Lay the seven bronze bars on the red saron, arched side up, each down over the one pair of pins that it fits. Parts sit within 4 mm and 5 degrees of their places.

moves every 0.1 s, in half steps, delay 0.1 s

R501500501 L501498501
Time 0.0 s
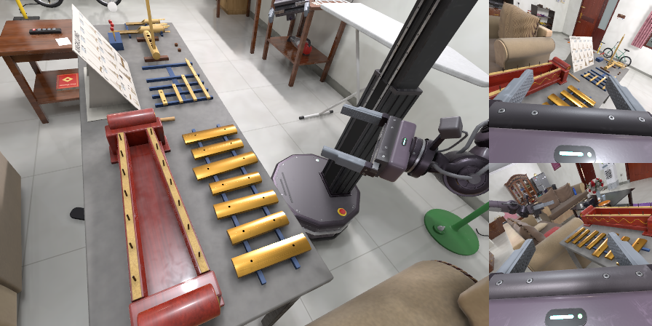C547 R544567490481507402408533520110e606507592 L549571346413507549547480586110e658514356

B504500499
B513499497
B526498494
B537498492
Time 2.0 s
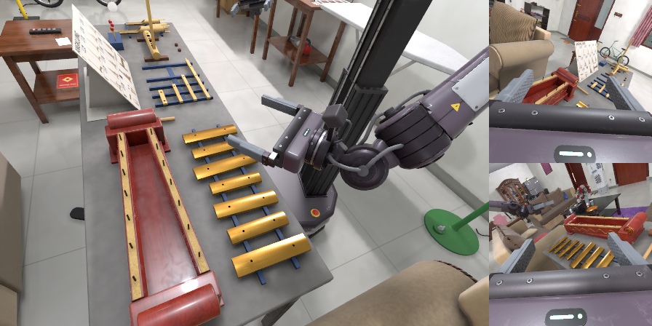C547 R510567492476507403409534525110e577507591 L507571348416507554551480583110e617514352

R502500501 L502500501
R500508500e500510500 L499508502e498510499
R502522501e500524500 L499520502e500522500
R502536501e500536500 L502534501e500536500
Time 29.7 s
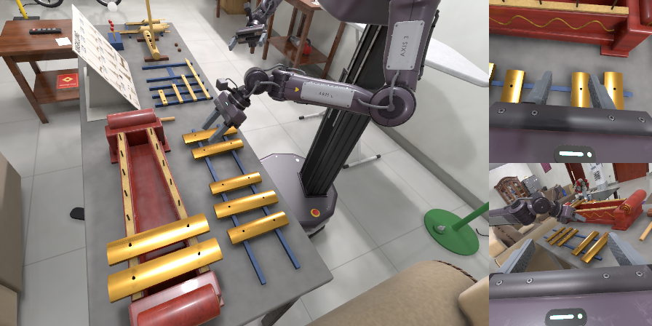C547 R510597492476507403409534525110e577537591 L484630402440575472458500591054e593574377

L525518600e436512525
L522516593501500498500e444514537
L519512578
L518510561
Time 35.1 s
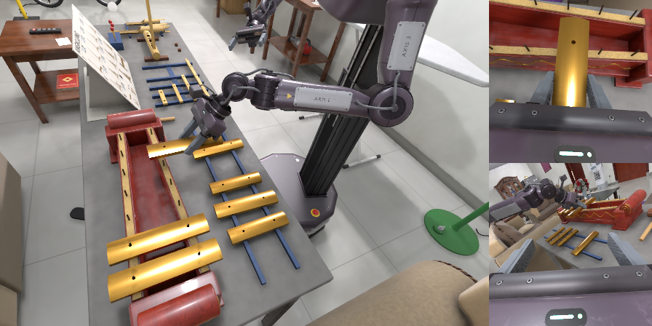C547 R510597492476507403409534525110e577537591 L469623375441576473459500591047e592574378

L478490397
L478490400499500502500
L478490400
L480488401e457490483
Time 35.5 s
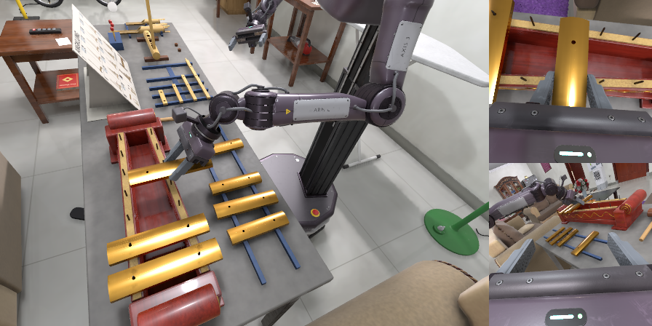C547 R510597492476507403409534525110e577537591 L464623353441576474459500591047e587575378

L482490411e459490484
L487492425499500502500e461486481
L490496443e470488483
L495500465
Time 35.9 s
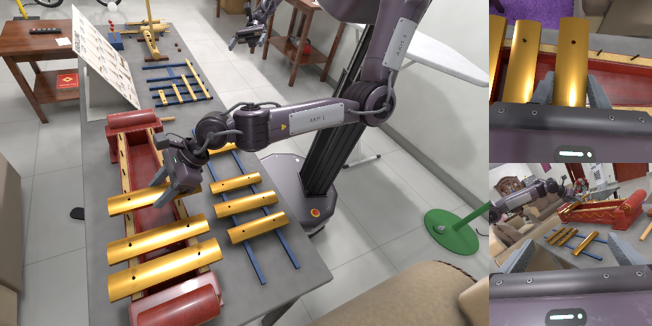C547 R510597492476507403409534525110e578537591 L459624334441576474459499591047e578572374

L501502483
hold
hold
hold
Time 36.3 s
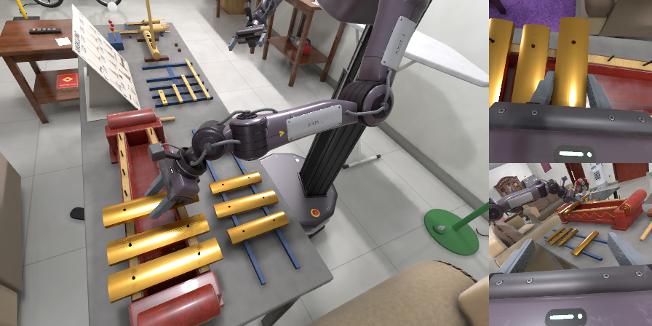C547 R510597492476507403409534525110e578537591 L458625330441576474459500591047e576571372

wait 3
L502490504
L501490506
hold
L503490503
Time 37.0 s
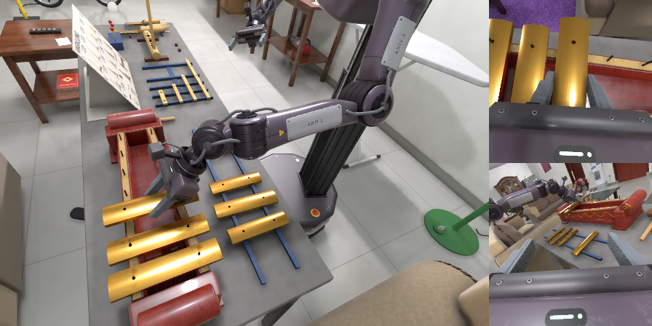C547 R510597492476507403409534525110e578537591 L458625330441576474459500591047e576571372

hold
hold
L504496501
L504502501
L505506504
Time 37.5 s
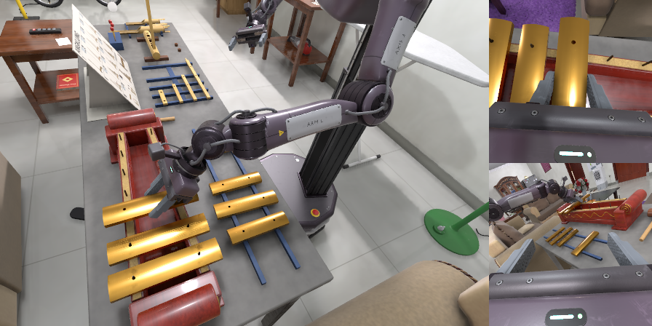C547 R510597492476507403409534525110e578537591 L458626330441576474459500591047e576571372

L503508503
L503510503
L503512503
L505512504
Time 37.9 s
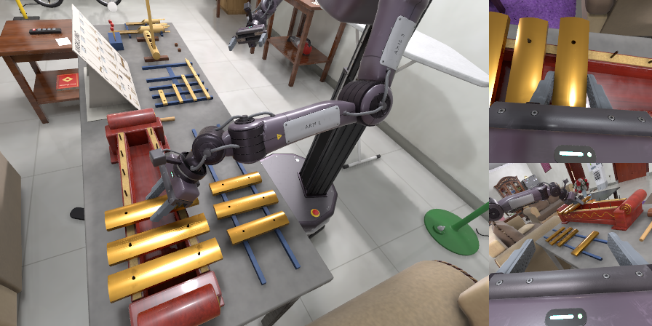C547 R510597492476507403409534525110e578537591 L458630330441576474459500591047e575571372

L505510504
L503502503
hold
hold
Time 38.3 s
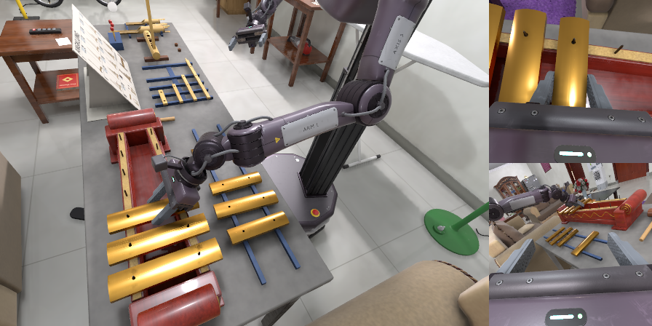C547 R510597492476507403409534525110e578537591 L458634330440576474459500591047e575571373

L503492503
L502496501499500502510
L502496501499500502506
hold
hold
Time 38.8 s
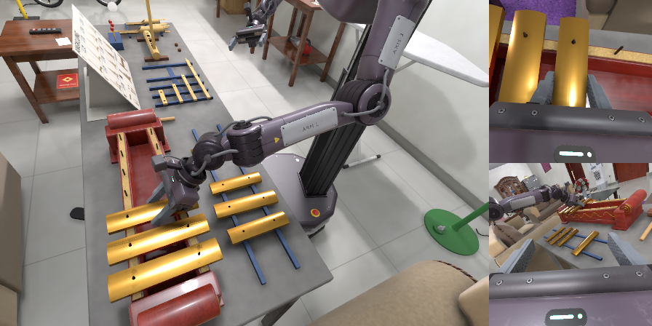C547 R510597492476507403409534525110e578537591 L458634330440576473459500591047e574571373

hold
hold
L503500503
L503480503
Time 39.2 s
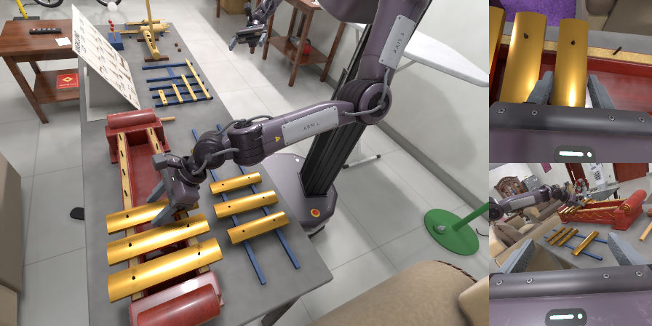C547 R510597492476507403409534525110e577537591 L458633331440575473459500591053e574571373

L506458502e507502501
L522444508e523504503
L543446517501500498500e543506504
L568464527e566508507
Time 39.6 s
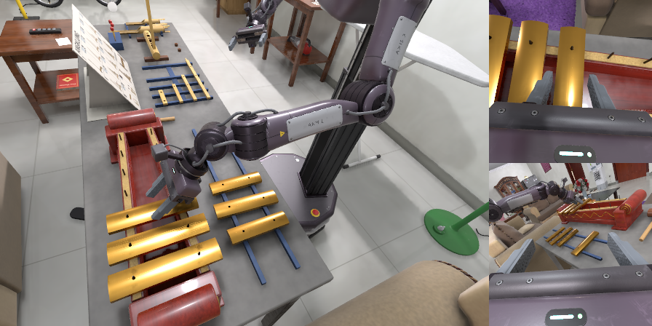C547 R510597492476507403409534525110e577537591 L460626332440575473459500591053e578572373

L589488536501502498500e585508515
L598506541e594504520
L597514540501502498500e595496523
L597520540e591490525
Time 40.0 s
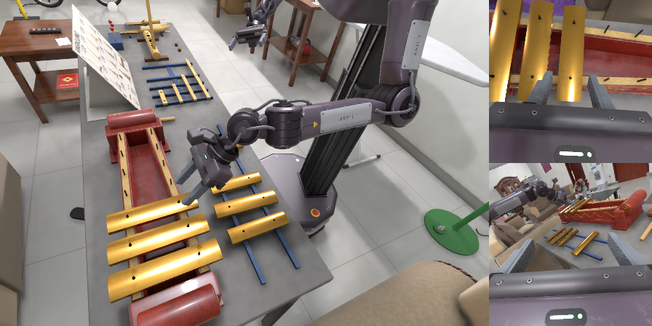C547 R510597492476507403409534525110e577537591 L478621339441576474460500592053e596573376

L595524539501502498500e591484525
L594530540e587478527
L593528537501502498500e584470530
L593528537e579466533
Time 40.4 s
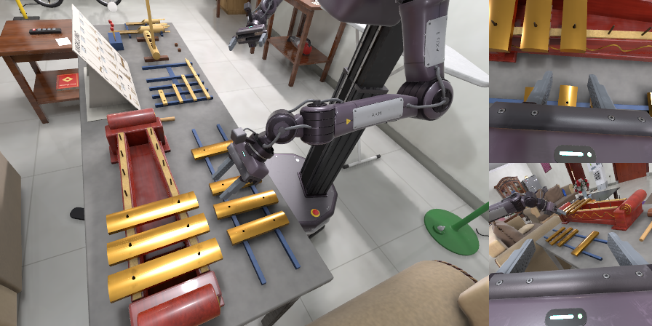C547 R510597492476507403409534525110e577537591 L498627347441577475461500592053e616569381

L589528536500502497500e572464532
L579524533500504497500e560466528
L564520526e548470523
L547516518e532478518
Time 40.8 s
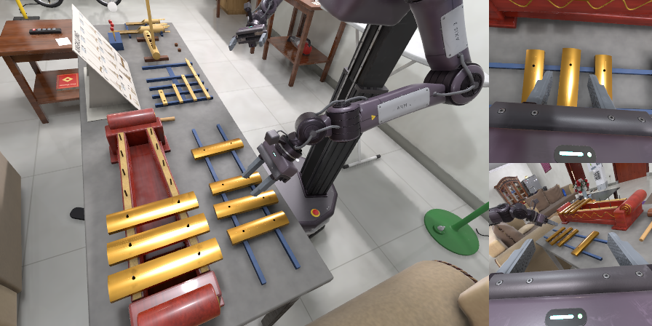C547 R510597492476507403409534525110e577537591 L518633355442578477463500593053e632562388

L533510514e521484512
L518504507e511492506
Le503498503
hold
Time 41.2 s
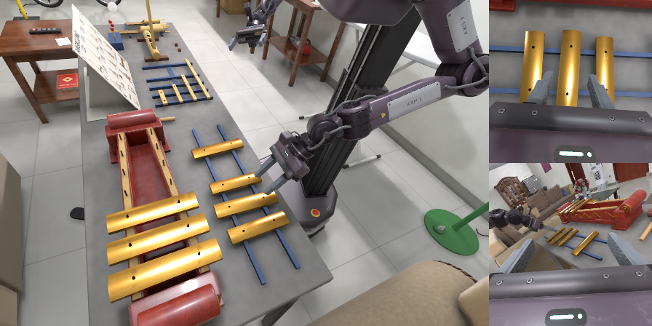C547 R510597492476507403409534525110e577537591 L525635359442578477463500593053e638558391

hold
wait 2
L501502498
L503502497
hold
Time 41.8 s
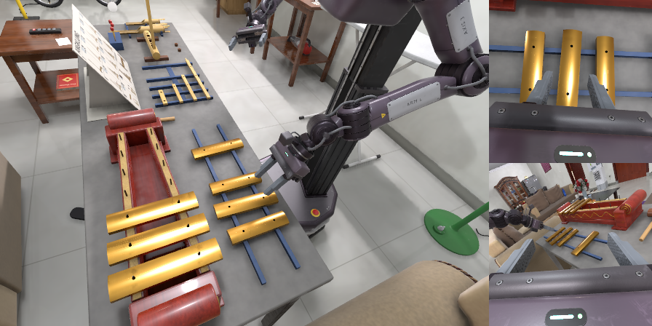C547 R510597492476507403409534525110e577537591 L525635358442578477463500593053e638558391

hold
hold
L491516495500502500511
L481534492
L470548489
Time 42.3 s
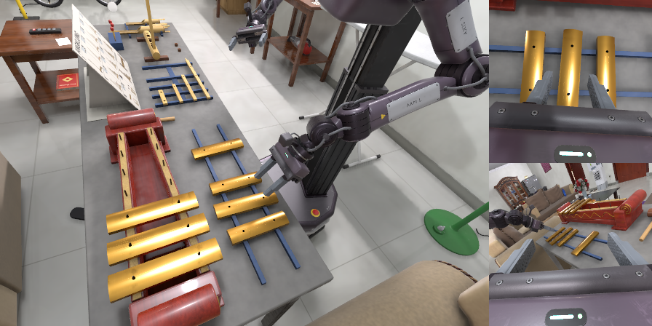C547 R510597492476507403409534525110e577537591 L525637358442578477464500593053e636559391

L466558488e454538493
L469562488e453536498
L479556491e458526497
L491544495e473516499
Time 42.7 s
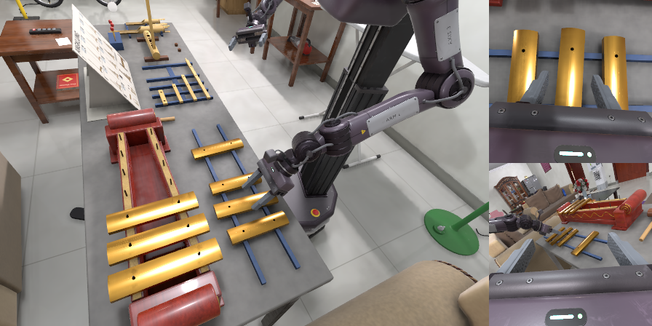C547 R510597492476507403409534525110e577537591 L517649355442578478464500593064e627566389

L498530499e484512500
L502516501e492506501
Le497502500
hold
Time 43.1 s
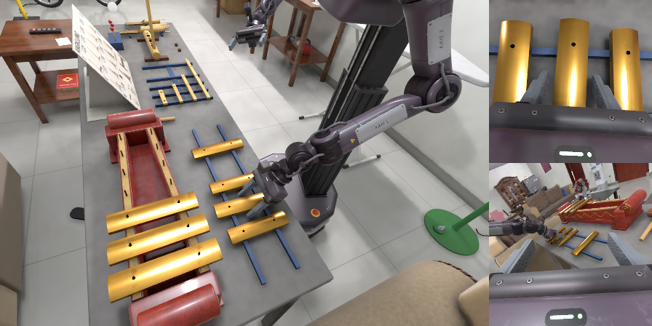C547 R510597492476507403409534525110e577537591 L516657355442578478464500593064e623569389

hold
L501498498500500500460
L501498498500500500460
L503498500500500500460
hold
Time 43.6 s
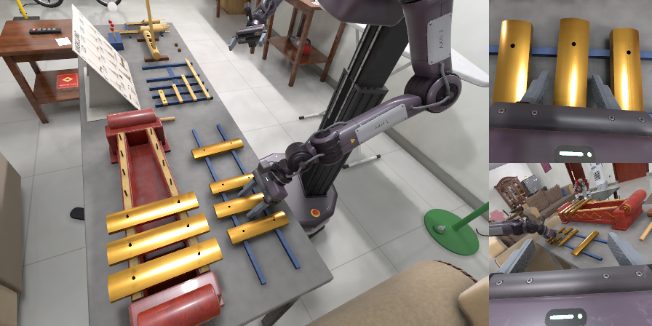C547 R510597492476507403409534525110e577537591 L516657355442578478464500593056e623569389

L502500501500500500460
L501500498500500500490
L501496498500500500490
L501480498500500500490
L501458498
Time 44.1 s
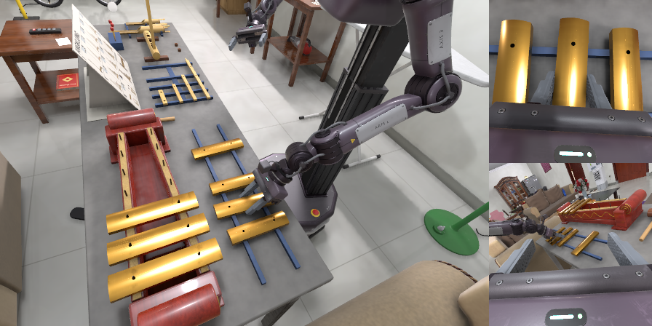C547 R510597492476507403409534525110e577537591 L516657355442579478464500593045e623569389

L497428497e523482498
L497404500e525480497
L489396501e519484495
L476396498500498503500
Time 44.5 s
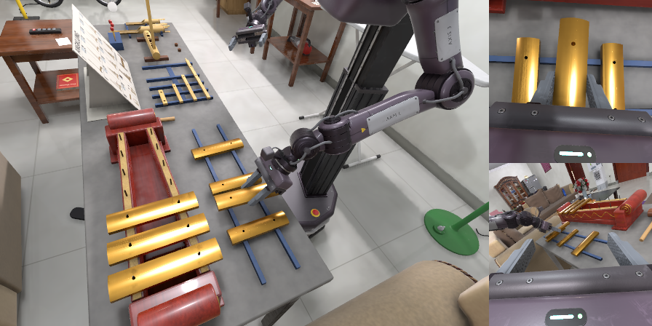C547 R510597492476507403409534525110e577537591 L516642354443579478464500593045e628565388

L453406495
L429422492e451524478
L411446489497498503500e425534478
L405468487e412534478
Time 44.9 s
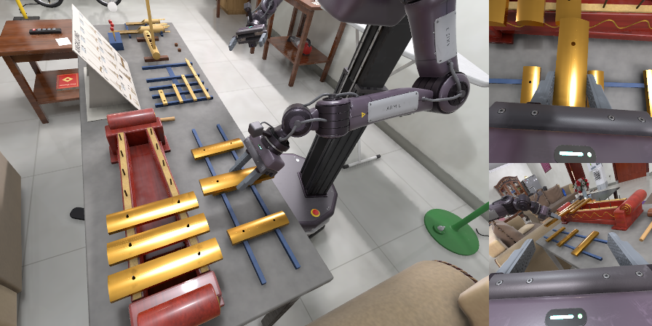C547 R510597492476507403409534525110e577537591 L504625353443579478463500593045e623567384

L401482489500498503500e407530478
L401488489e403524480
L402490490e403516483
L404490489497498503500e403508486
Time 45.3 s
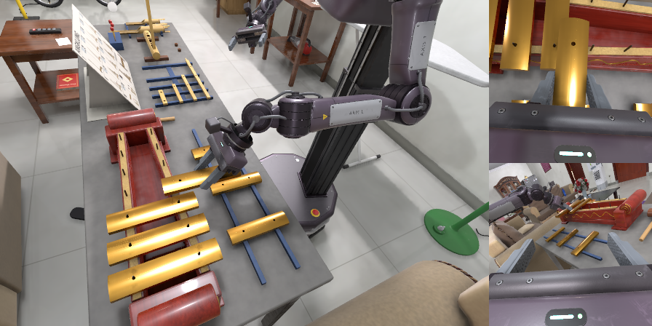C547 R510597492476507403409534525110e577537591 L481624350444579477462500592045e603573380

L405488490e404502489
L408490492500498503500e405498493
L421492493500498503500e416494496
L437494495e432490499
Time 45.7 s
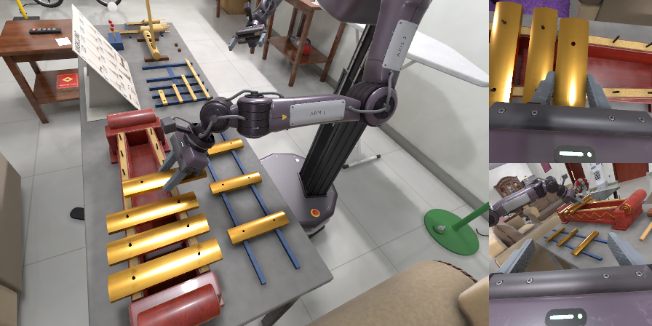C547 R510597492476507403409534525110e578537591 L460624347444579476460500592045e582574377

L458498497
L477502500
L492500501
hold
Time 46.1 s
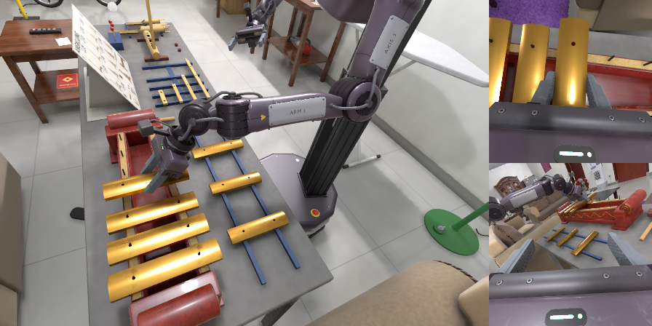C547 R510597492476507403409534525110e578537591 L451626346444579475460500592045e571572377

hold
L503492503499498502500
hold
hold
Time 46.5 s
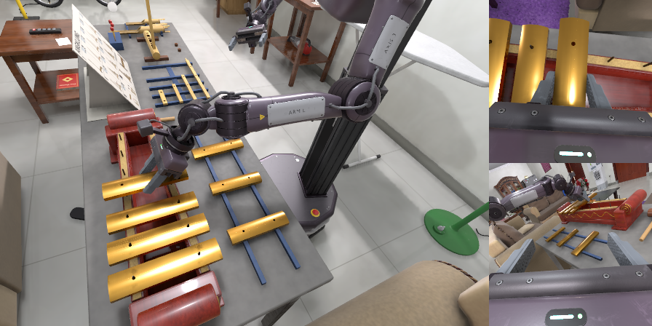C547 R510597492476507403409534525110e578537591 L451626346444579475459500591045e570572377

L504490501
hold
L504494501
L503500503
L503506503
L503508503
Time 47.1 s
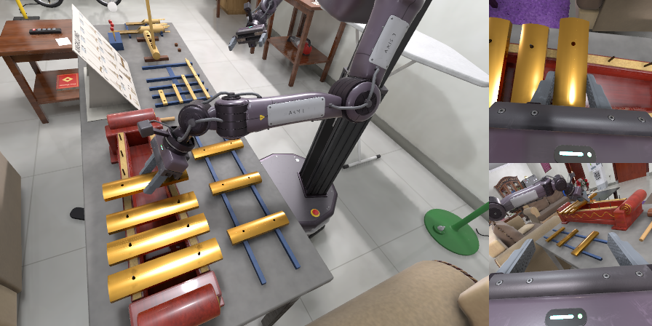C547 R510597492476507403409534525110e578537591 L451627346444579475459500591045e570572377

L503508503
L503510503
L504512501
L504514501
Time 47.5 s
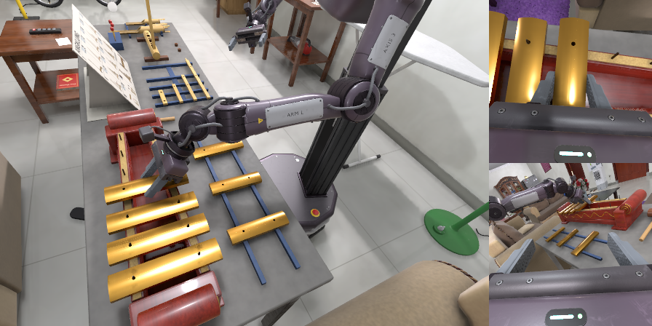C547 R510597492476507403409534525110e578537591 L451631346444579475459500591045e570572377

L503508503
L503498503499500502500
hold
hold
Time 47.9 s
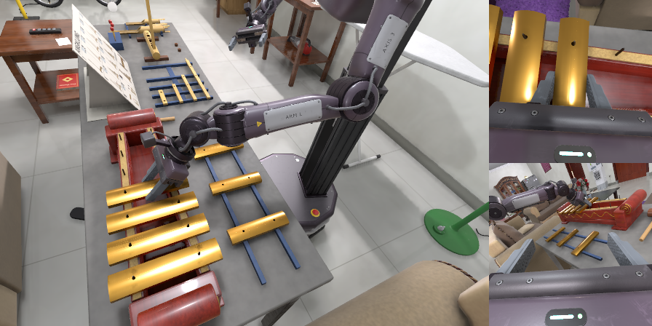C547 R510597492476507403409534525110e578537591 L451634346443579475459500591045e569572377

L502500501499500502510
L502500501499500502506
hold
hold
hold
